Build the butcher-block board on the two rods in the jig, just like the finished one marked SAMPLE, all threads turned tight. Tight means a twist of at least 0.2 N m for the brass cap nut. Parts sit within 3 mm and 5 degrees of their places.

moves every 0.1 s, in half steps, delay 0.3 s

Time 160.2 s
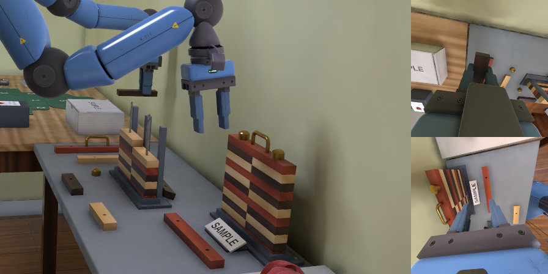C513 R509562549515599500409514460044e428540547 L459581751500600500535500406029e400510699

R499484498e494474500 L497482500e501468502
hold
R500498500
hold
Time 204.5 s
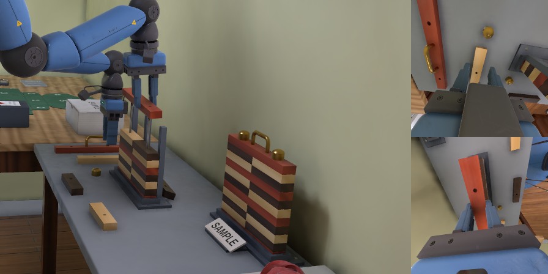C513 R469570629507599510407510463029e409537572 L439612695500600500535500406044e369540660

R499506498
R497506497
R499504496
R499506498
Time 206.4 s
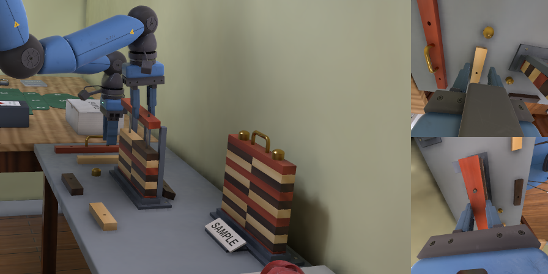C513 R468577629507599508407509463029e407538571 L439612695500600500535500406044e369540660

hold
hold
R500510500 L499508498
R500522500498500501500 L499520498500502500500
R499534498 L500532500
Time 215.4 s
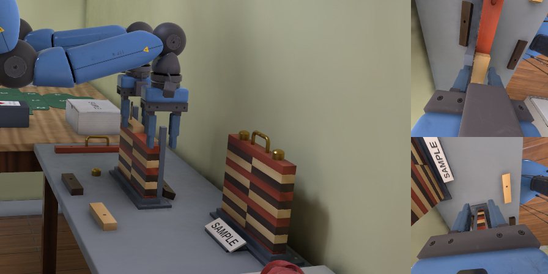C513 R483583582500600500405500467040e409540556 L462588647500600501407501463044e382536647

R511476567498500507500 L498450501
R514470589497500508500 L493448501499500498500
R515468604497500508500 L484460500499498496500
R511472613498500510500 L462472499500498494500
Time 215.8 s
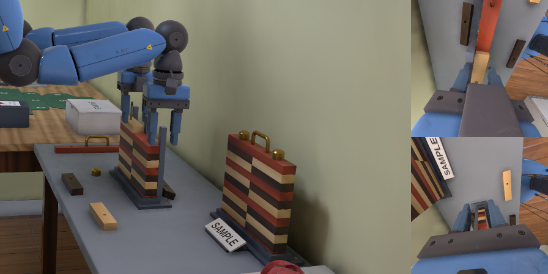C513 R483582586499600499405499468040e411539559 L462583647500600501407501463044e382536647

R507480617498500510500 L432478496499500493500
R497488615498500510500 L411482496498500491500
R484492612496500511500 L401486497499498490500
R478494599498500510500 L405490498499498490500
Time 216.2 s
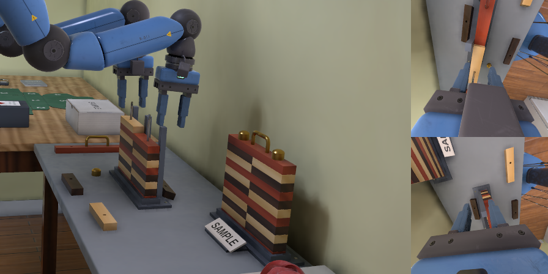C513 R487575612491599496406490468040e425528575 L456574646504600501407504462044e374539647

R479496582499502508500 L419492499499498493500
R486498560498502507500 L443494499499498496500
R493498538 L466498498
R497500518501500502500 L483500499499500498500
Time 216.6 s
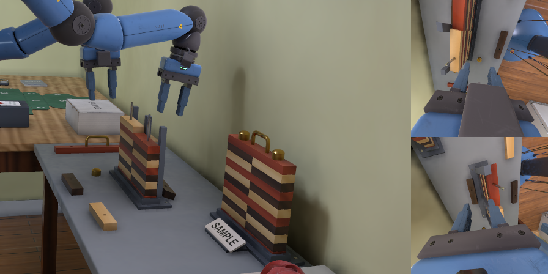C513 R483574633484598494407482468040e431519587 L437571646511599500408511462044e357544647

R500500506
R500500500
hold
hold
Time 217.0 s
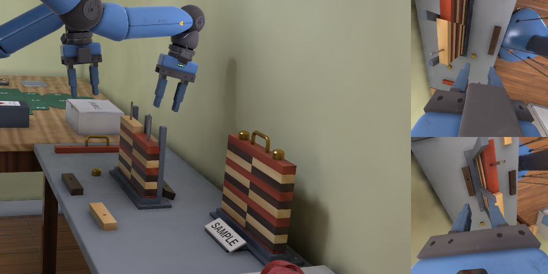C513 R481574642480598493407479469040e433512594 L428570645514599500409513461044e347545647

hold
hold
hold
R500506500e500506500 L499506498e500506500
R500518500e500518500 L499518498e500518500
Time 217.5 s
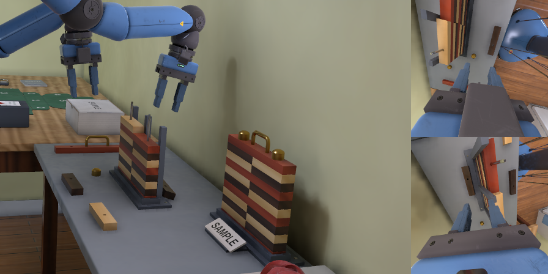C513 R481574643480598493407479469040e433512594 L428570645514599500409513461044e347545647

R500530500e500532500 L498530501e502532499
R500542500e500540500 L500540500e500540500
R500550500e500540500 L500550500e497542500
R500548500e501538502 L500550500e497540500
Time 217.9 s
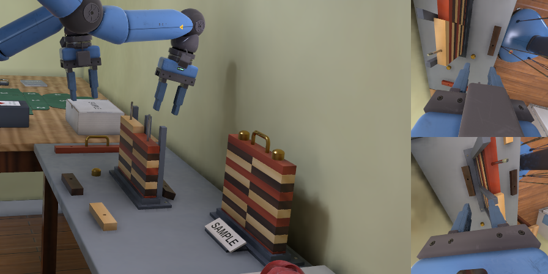C513 R481577642480598493407479469040e433514594 L428573645514599500409513461044e347547647

R500542500e500538500 L500542500e500540500
R499538498e500540500 L500538500e502540499
R499538498e500540500 L500538500e500540500
R500536500e500540500 L500536500e503540500
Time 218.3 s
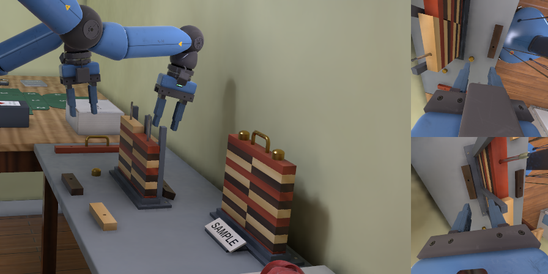C513 R481587643480598493407479469040e433523594 L428584645514599500409513461044e347556647

R500540500e500540500 L500538500e502540499
R500540500e500540500 L500538500e500540500
R499540498e500540500 L499540498e500540500
R500538500e500540500 L499540498e500540500
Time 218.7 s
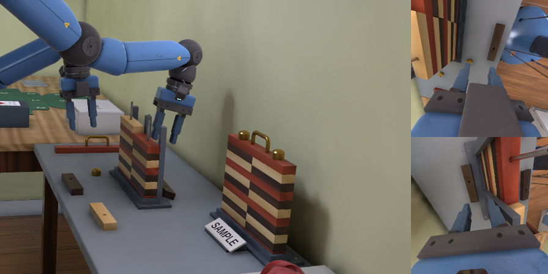C513 R481596642480598493407479469040e433532594 L428592645514599500409513461044e347565647

R500538500e500540500 L500538500e502540499
R500536500e500540500 L500536500e503540500
R500532500e500540500 L500532500e504540499
R500522500e500536500 L500522500e506534500
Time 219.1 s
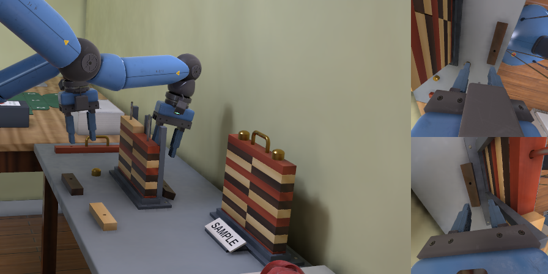C513 R481605642480598493407479469040e433541594 L428602645514599500409513461044e347574647

hold
hold
R497500500
L497502500
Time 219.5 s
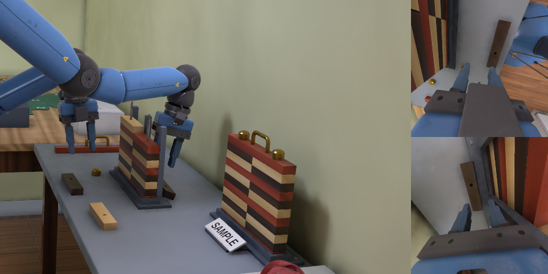C513 R481611643480598493407479469040e433550594 L428607645514599500409513461044e348583647

hold
hold
R502508499
R503516500
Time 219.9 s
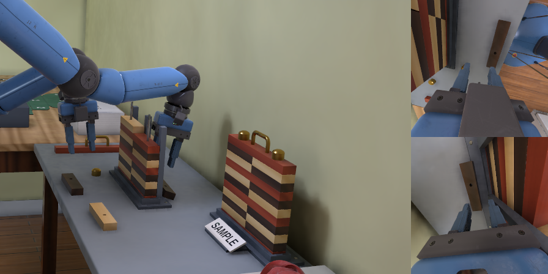C513 R481611642480598493407479469040e433550593 L428607645514599500409513461044e347583647

R503522500
R503528500
R503532500
R501532502
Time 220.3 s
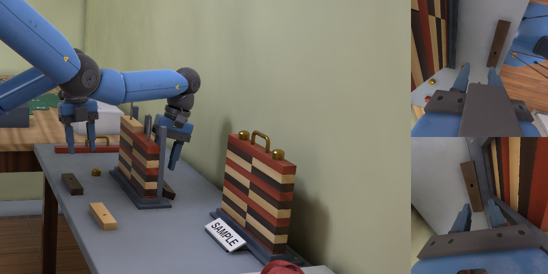C513 R481614643480598493407479469040e434549594 L428607645514599500409513461044e347583647

R500532500
R496530498
R496522498
R497512500
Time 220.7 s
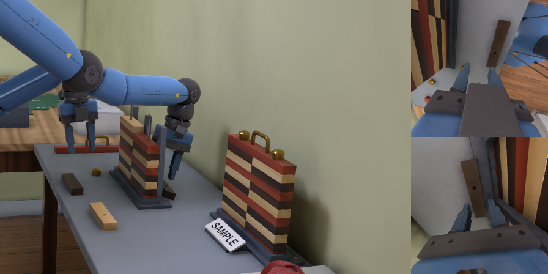C513 R482621643480598493407479469040e435547595 L428607645514599500409513461044e347583647

hold
hold
R500500500
hold
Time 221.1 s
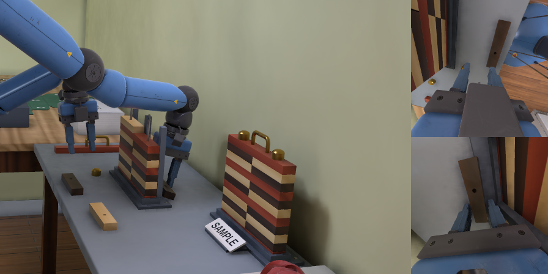C513 R481625642480598493407479469040e435546595 L428607645514599500409513461044e347583647

hold
R500500500502500499460
hold
R499500498
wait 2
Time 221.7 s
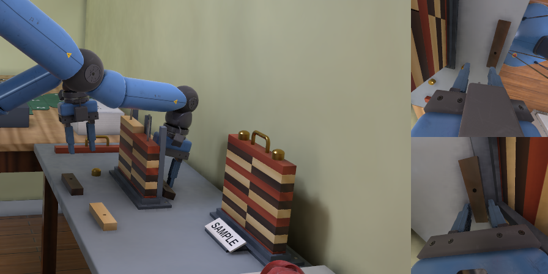C513 R481625642481598494407480469040e435547595 L428607645514599500409513461044e347583647

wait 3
R499498498 L500496500
R500488500e501484502 L500488500e503488500
R500474500e503468503 L500474500e500474500
R500460500e501458502 L500462500e500462500
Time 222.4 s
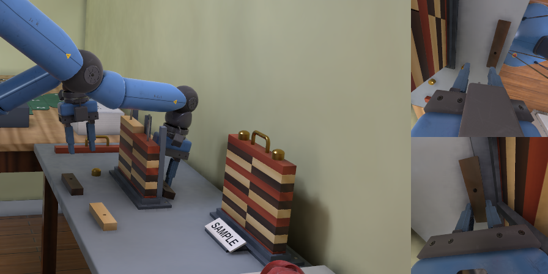C513 R481625642481598494407480469030e434547595 L428607645514599500409513461044e347583647

R497452500e498460501 L499454498e503458500
R499444498e496462498 L499446498e506458500
R499450498e499460498 L499450498e504458499
R500454500e501456502 L500456500e503458500
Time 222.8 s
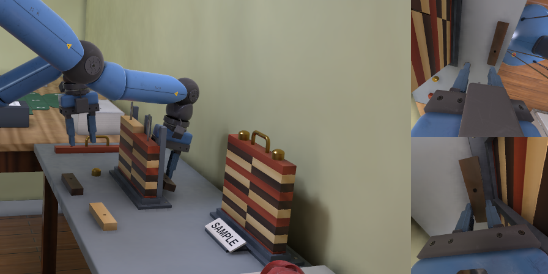C513 R481618642480598494407479469030e435542595 L428601645514599500409513461044e348578647

R500456500e501456502 L498458501e500458500
R500458500e501456502 L498460501e500458500
R500458500e501456502 L500458500e500458500
R500458500e501456502 L499458498e500458500
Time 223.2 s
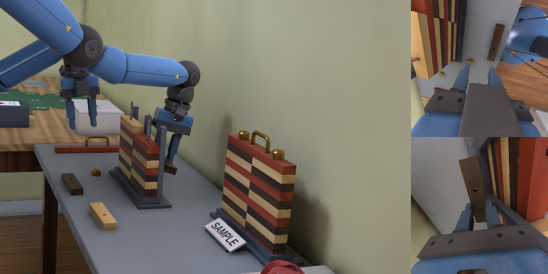C513 R481607642480598494407479469030e434533594 L428590645514599500409513461044e348568647

R499458498e501456502 L499458498e500458500
R499458498e501456502 L500458500e500458500
R500456500e501456502 L500456500e503458500
R500458500e501456502 L500460500e500460500
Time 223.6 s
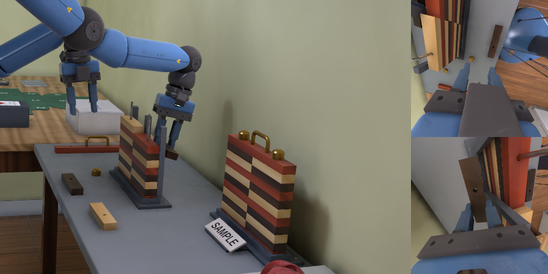C513 R481597642480598494407479469030e434521594 L428579645514599500409513461044e348556647

R500468500e504452505 L500470500e496460501
R499482498e504464505 L498482501e494470500
Re501486502 Le497490500
hold
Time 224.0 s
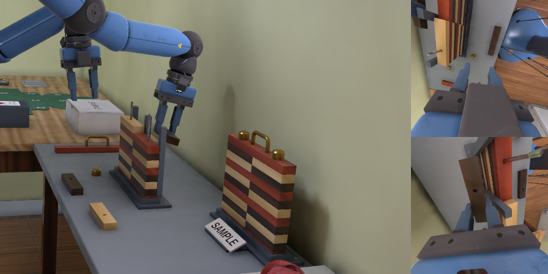C513 R481589642480598494407479469030e434514595 L428571645514599500409513461044e348549647

hold
hold
hold
R506488500502500496500 L499514490501500502500
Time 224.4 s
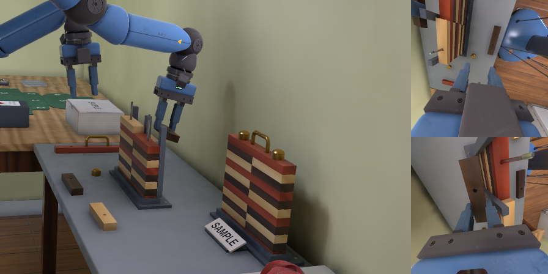C513 R481588642480598494407479469030e435509595 L428570646514599500409513461044e347545647

R511474498503500492500 L498534480501500504500
R511462491505500485500 L498560470501500507500
R508452485507498481500 L498582462499500508500
R494452478510498478500 L497590457499500508500
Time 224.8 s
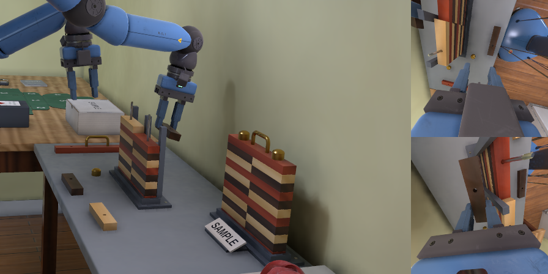C513 R482586642482598494407482469030e434510594 L428573644513599500409512461044e347545647

R479456473511498477500 L497590457499500508500
R468462470510496478500 L499588456499500508500
R465466467510496478500 L497584457501500507500
R465472469510496478500 L498578462500500506500
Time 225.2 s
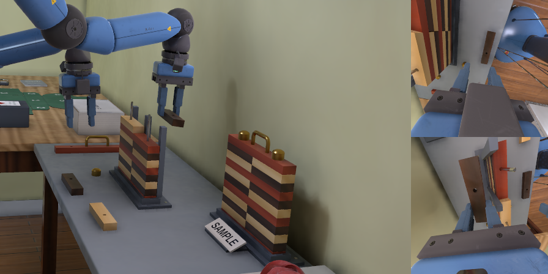C513 R482576639498600501406499467030e426523587 L428591636506600500408506461044e346545646

R473482478507496483500 L499558472498500504500
R484490488505496490500 L501534483500500503500
R493496495502498496500 L500514494
hold
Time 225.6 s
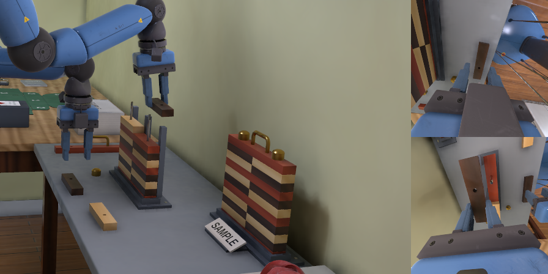C513 R475569631516598510408518465030e410536574 L428610626500600500408500461044e350545645

hold
hold
L499500498
hold
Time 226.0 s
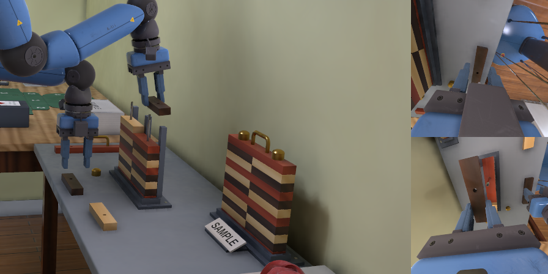C513 R474569631517598511409520464030e408537573 L428612626500600500408500461044e351545645

hold
hold
R493500498500500503500
R488500495498500504500
R482502492498500507500
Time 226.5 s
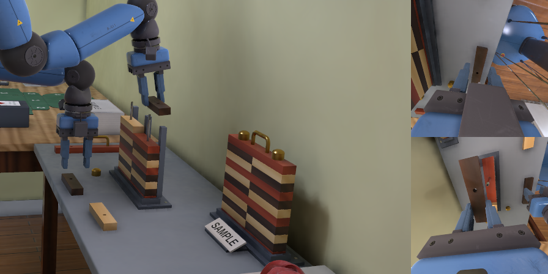C513 R474569631517598511409520464030e408537573 L428612625500600500408500461044e351545645

R479502492498500507500
R483502493497502505500
R489502496498502504500
R493504498500500503500
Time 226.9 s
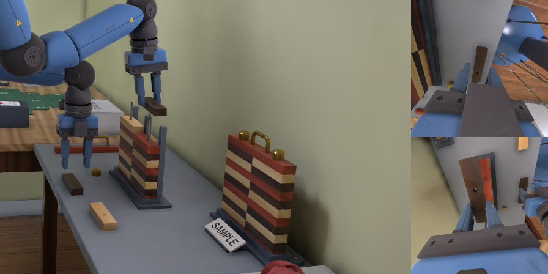C513 R471569629513599510408516464030e408537572 L428612625500600500408500461044e351545645

R499504498
hold
R500500500
hold
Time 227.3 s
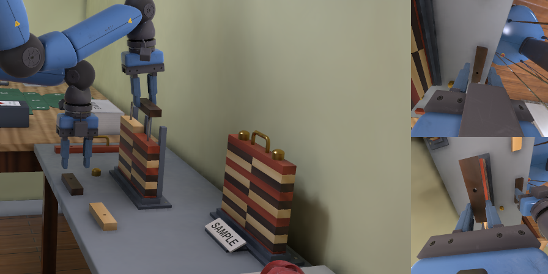C513 R469570629511599509408513464030e407538572 L428612625500600500408500461044e351545645

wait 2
R497502500
R497504500
R500504500
R500506500
R500506500
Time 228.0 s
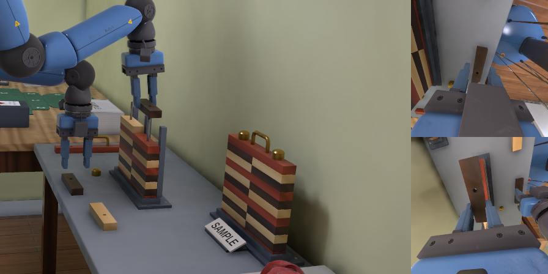C513 R469570629511599509408513464030e407538572 L428612625500600500408500461044e351545645

R499508498
R499510496
R499512496
R497516497497500500500
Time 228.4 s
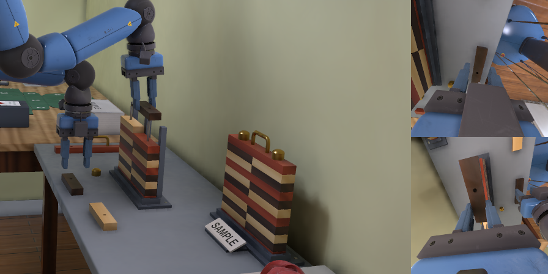C513 R469572629511599509408513464030e407538571 L428612625500600500408500461044e351545645

R499520498494500500500
R502520499494500500500
R502512499
hold
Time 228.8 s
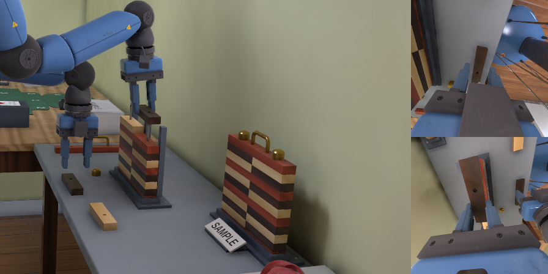C513 R468575628511599508408513464030e406538571 L428612626500600500408500461044e351545645

R499500498
hold
hold
R500508500498500501500 L500510500
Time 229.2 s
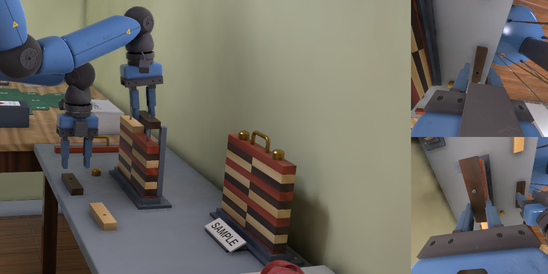C513 R469577628511599506408513463030e406538571 L428612625500600500408500461044e351545645

R502516499 L497520500
R502524499498500501500 L497530500
R500530500 L497540500
R500532500498502501500 L499542498499500498500
R500530500498502501500 L499540498
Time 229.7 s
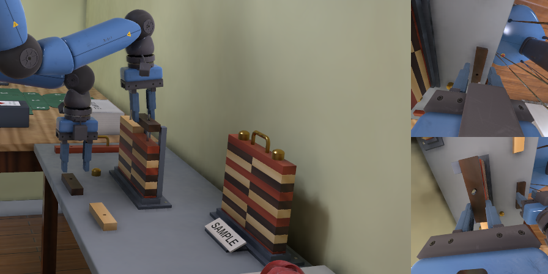C513 R469581629510599505408511463030e406538571 L427617626499600500408500461044e351545645

R500522500498500501500 L500528500
R500514500 L500516500
hold
hold
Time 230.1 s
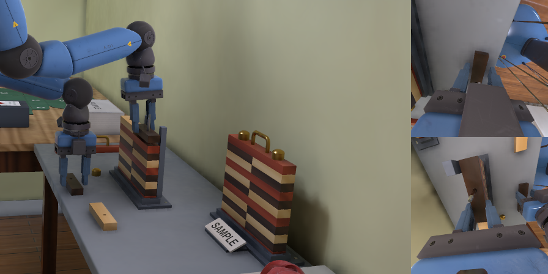C513 R469587629509599504407510464030e406538571 L427625625500600500408500461044e352545644

L500500500
hold
hold
hold
R500500500500500500514 L500498500500500500460
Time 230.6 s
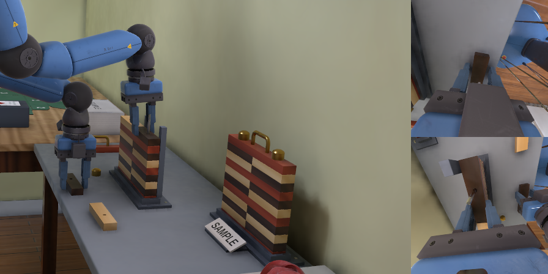C513 R469588629509599504407510464030e406538571 L427626625500600500408500461044e353544644

L499498498500500500460
L499500498500500500460
hold
L500500500500500500469
hold
R499490498
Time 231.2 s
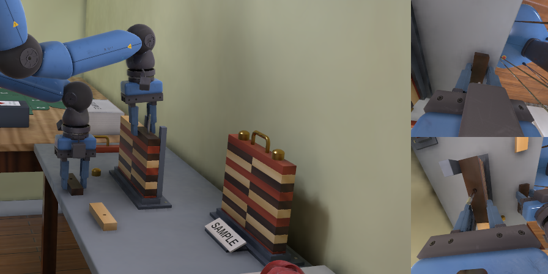C513 R469588629509600504407510464042e406538571 L427626625500600500408500461030e353544644

R499474498
R500458500
R500446500
R488450492498500501500
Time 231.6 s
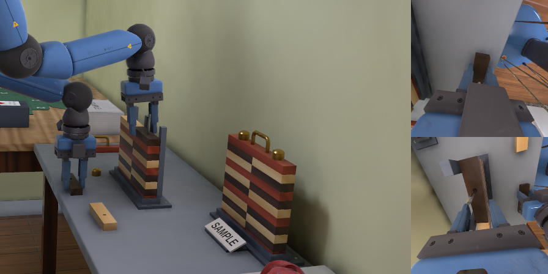C513 R469587629509599504407510464044e406538571 L427626625500600500408500461029e353544644

R466466477498498504500
R450490456498498504500 L500498500
R443514435498498504500 L500496500
R448544420497498505500 L500478500
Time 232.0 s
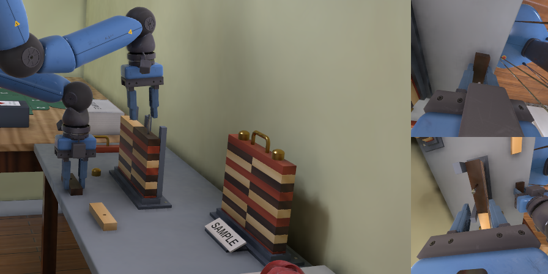C513 R467576627509600503407509463044e405538571 L427626625500600500408500461029e353544644

R462574411497498505500 L500450500
R472592410497498505500 L511424506
R479598412497498505500 L531406518
R485596420498498504500 L549394529502500499500
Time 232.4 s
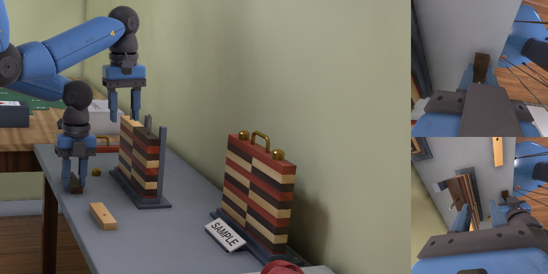C513 R456582612505600502408506462044e393544558 L427622625500600500408500461029e351545645

R489588430498498504500 L561390536500500497500
R491568444 L567390540
R493546461498500501500 L570390540
R494526478 L571394538500502497500
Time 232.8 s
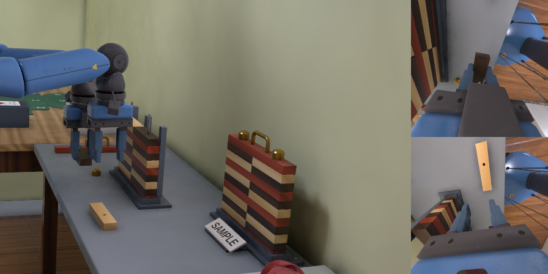C513 R452603593501600501408501460044e384545549 L435601630501600500408501461029e357544644

R498510491 L575398540
L574420541499502498500
L572450543499502498500
L561480536500502497500
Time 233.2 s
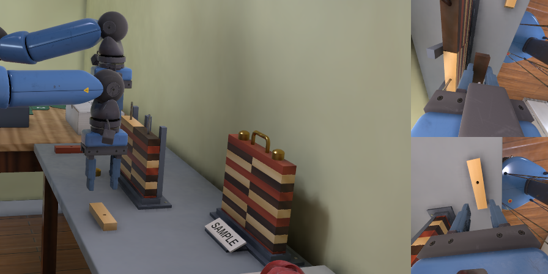C513 R451612586500600500408500460044e381545547 L449580638503600499408502461029e370541645

L542498524499502496500
L522504513
L507502505
hold
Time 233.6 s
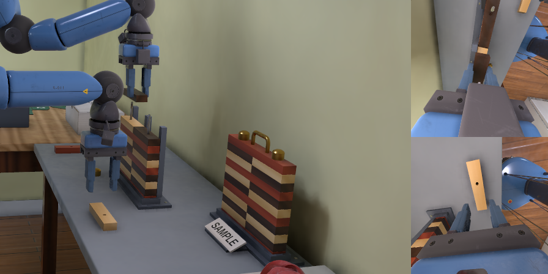C513 R451613586500600500408500460044e381545547 L465568648504600498407503463029e387533648

hold
hold
hold
L493500498
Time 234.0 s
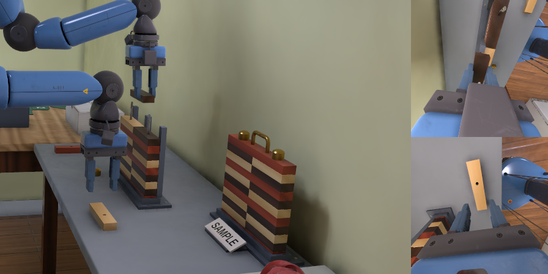C513 R450612586500600500408500460044e381545547 L467568649505600498407504463029e387533648

L485500495
L479502492501498502500
L479502492
L483502493
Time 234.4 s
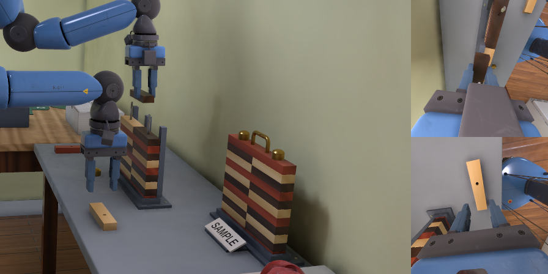C513 R451612586500600500408500460044e381545547 L466569648505600498407504463029e386534648

L490504495
L495506497
L499506498
L500506500
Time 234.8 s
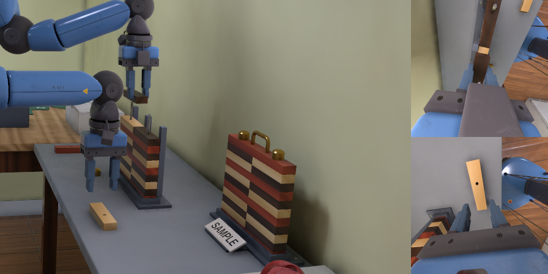C513 R450612586500600500408500460044e381545547 L462569647505600498407504462029e383535647

L498510501
L496512501
L496512501
L497514500
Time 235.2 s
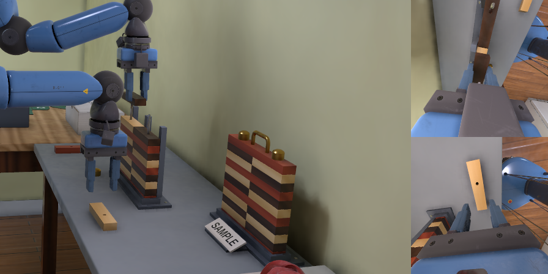C513 R451612586500600500408500460044e381545547 L462571647505600498407504462029e383535647

L498518501
L498520501503500503500
L498520501505500503500
L500512500
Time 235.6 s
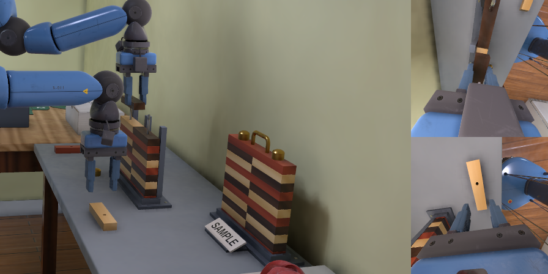C513 R451612586500600500408500460044e381545547 L461574647505600498407504463029e381536647

L500504500501500502500
L498500501
hold
hold
